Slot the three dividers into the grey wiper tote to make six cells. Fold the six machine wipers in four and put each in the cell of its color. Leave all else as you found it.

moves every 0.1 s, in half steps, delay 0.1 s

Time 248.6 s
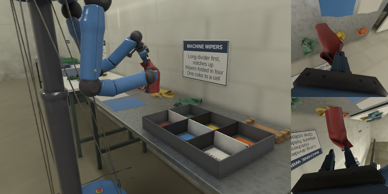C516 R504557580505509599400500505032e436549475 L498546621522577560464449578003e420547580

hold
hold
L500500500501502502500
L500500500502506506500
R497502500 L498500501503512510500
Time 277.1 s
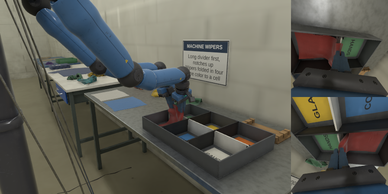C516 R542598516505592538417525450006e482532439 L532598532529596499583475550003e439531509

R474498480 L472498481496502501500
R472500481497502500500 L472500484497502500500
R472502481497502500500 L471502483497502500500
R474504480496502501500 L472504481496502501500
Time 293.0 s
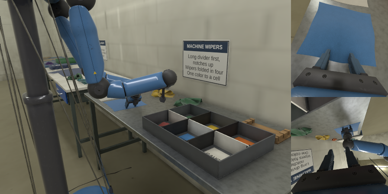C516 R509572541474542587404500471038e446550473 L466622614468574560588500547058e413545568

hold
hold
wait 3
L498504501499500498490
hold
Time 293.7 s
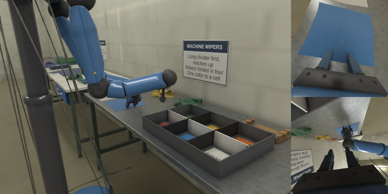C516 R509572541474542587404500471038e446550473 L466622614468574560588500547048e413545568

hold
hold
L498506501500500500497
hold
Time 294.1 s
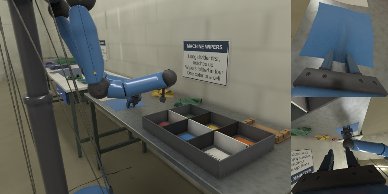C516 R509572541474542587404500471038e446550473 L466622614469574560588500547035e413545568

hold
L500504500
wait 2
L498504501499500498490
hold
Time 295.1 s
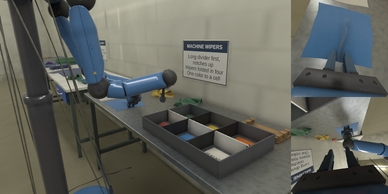C516 R509572541474542587404500471038e446550473 L466622614469574559588499547025e412545568

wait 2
L498506501498500501490
hold
L498504501
hold
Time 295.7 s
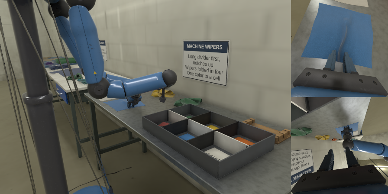C516 R509572541474542587404500471038e446550473 L466622614468574559588500547019e413545568

L497506500500502500497
hold
hold
hold
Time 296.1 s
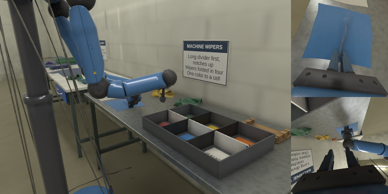C516 R509572541474542587404500471038e446550473 L466622614469574560589500546013e412545568

L498504501500500500493
L498504501500500500493
L498506501497500500495
hold
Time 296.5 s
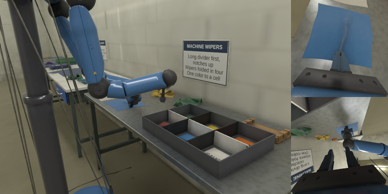C516 R509572541474542587404500471038e446550473 L466622614469574560589499546003e412545568

hold
L497504500500500500500
hold
L500506500
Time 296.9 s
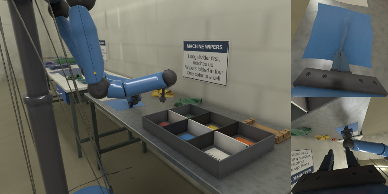C516 R509572541474542587404500471038e446550473 L466622614469574560589499546002e412546568

hold
hold
hold
hold
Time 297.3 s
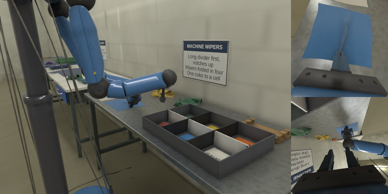C516 R509572541474542587404500471038e446550473 L466622614469574560588499547002e413545568

L497496500
L498484501497500497500
L501470502499500496500
R498498501 L500460500499502496500
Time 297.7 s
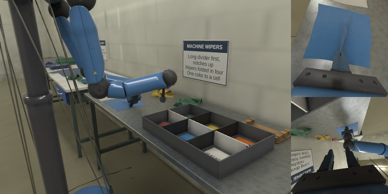C516 R509572541474542587404500471038e446550473 L466618614470575559589499546002e409547567

R497500503 L503448500498504494500
R497500505 L504440502497504490500
R495500509501500502500 L507436502498506488500
R492500512 L507436502498508488500
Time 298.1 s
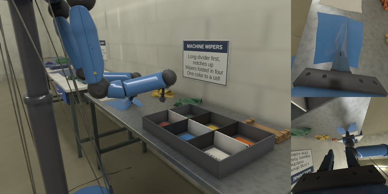C516 R508572542474542587404500471038e446550473 L467606614478578558590493543002e402548566

R490500513 L508436501497508487500
R491500515502500499500 L510436500497508487500
R491500515 L510438500497510487500
R491500515501500502500 L510436500497510487500
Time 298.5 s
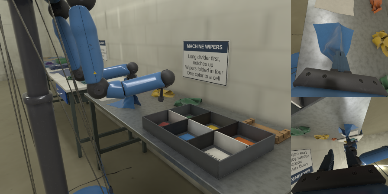C516 R506572546474541587404500471038e445550473 L469591614490581557592485537002e397550566

R491500518 L510436500497510487500
R491500520503500500500 L512436498497510487500
R486502524 L515436496496510485500
R484502528 L515438493495510484500
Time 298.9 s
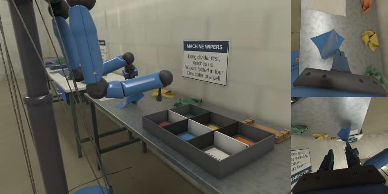C516 R504572550473540588404500471038e444551473 L472577614503584555592476531002e395550565

R482500532503502500500 L516438492495510484500
R482500532 L516438492496512485500
R482502532503500500500 L518436490496512485500
R482502532 L518438490496510483500
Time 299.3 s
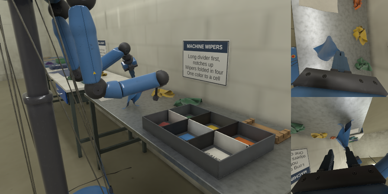C516 R500573557474539588404500472038e443551473 L475565612516584551591468525002e395550566

R484502528501500502500 L516446492496510485500
R488502523501500502500 L513456494497508490500
R491500518 L509466495498506491500
R493500513 L507476497499504493500
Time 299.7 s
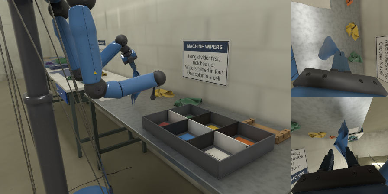C516 R497573563473538589404500471038e442551473 L479554610528584547589459520002e398549567

L503488497
hold
hold
hold
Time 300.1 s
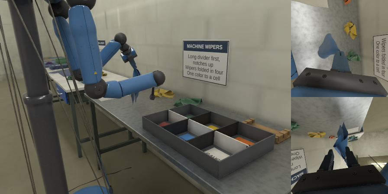C516 R497573564473538589404500471038e442551473 L479551610530583547588457519002e398549567

hold
L500498500
hold
hold
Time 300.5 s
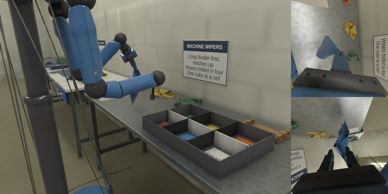C516 R497573564473538589404500471038e442551473 L479551610530583547588457519002e398549567

L500500500
hold
hold
hold
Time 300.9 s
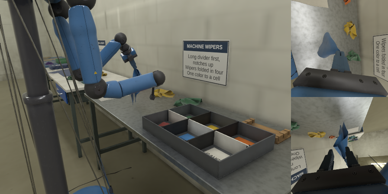C516 R497573564473538589404500471038e442551473 L479551610530583547588457519002e398549567

hold
hold
hold
hold
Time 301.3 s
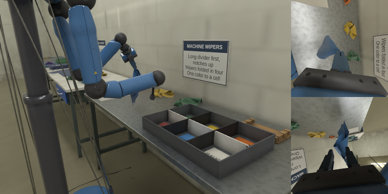C516 R497573564473538589404500471038e442551473 L479551610530583547588457519002e398549567

hold
hold
hold
hold
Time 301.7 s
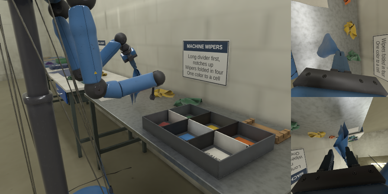C516 R497573564473538589404500471038e442551473 L479551610530583547588457519002e398549567

hold
hold
hold
hold
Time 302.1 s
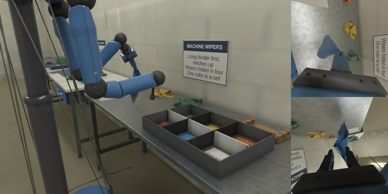C516 R497573564473538589404500471038e442551473 L479551610530583547588457519002e398549567

hold
hold
hold
hold
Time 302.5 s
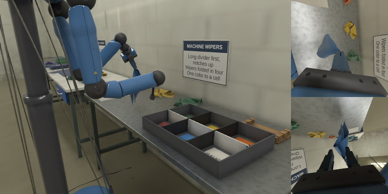C516 R497573564473538589404500471038e442551473 L479551610530583547588457519002e398549567

hold
hold
hold
hold
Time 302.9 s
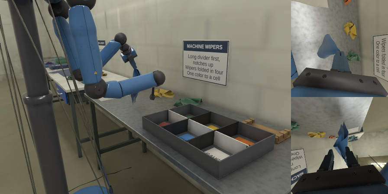C516 R497573564473538589404500471038e442551473 L479551610530583547588457519002e398549567

hold
hold
hold
hold
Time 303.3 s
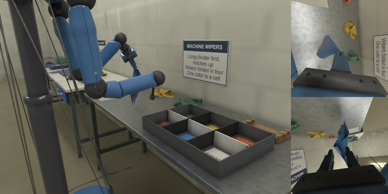C516 R497573564473538589404500471038e442551473 L479551610530583547588457519002e398549567

hold
hold
hold
hold
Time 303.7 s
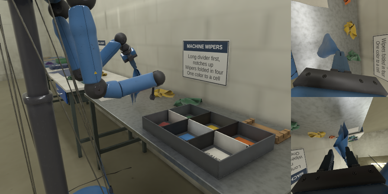C516 R497573564473538589404500471038e442551473 L479551610530583547588457519002e398549567

hold
hold
hold
hold
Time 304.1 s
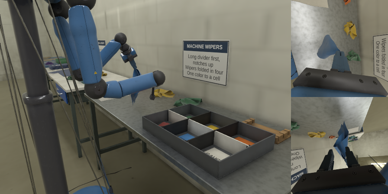C516 R497573564473538589404500471038e442551473 L479551610530583547588457519002e398549567

hold
hold
hold
hold
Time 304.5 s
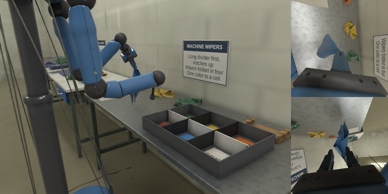C516 R497573564473538589404500471038e442551473 L479551610530583547588457519002e398549567

hold
hold
hold
hold
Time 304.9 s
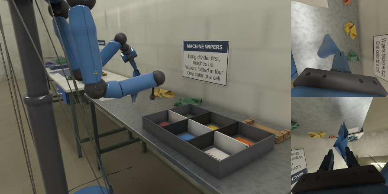C516 R497573564473538589404500471038e442551473 L479551610530583547588457519002e398549567

hold
hold
hold
hold
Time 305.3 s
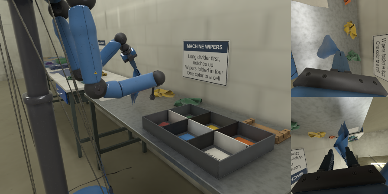C516 R497573564473538589404500471038e442551473 L479551610530583547588457519002e398549567

hold
hold
hold
hold
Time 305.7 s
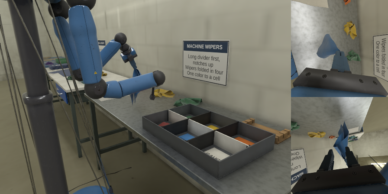C516 R497573564473538589404500471038e442551473 L479551610530583547588457519002e398549567

hold
hold
hold
hold
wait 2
